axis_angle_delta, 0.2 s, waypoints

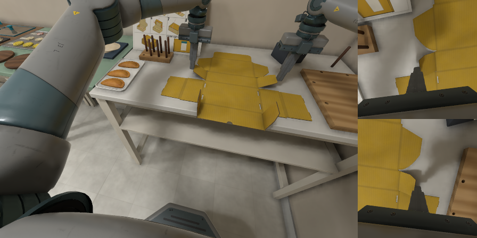R 746 -291 51, 0 -1 -100, -2 -100 1, 0. L 754 96 51, 0 2 -100, -2 -100 -2, 0. Base. Camera 130 17 409, 62 15 -77, 23 -97 0

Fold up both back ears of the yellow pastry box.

right position: 0.0 -1.7 -3.3; rotation: 0.99 0.00 0.12 1.4
left position: 0.0 1.7 -3.3; rotation: -0.96 0.21 -0.19 1.6
base: 0.0 0.0 0.0
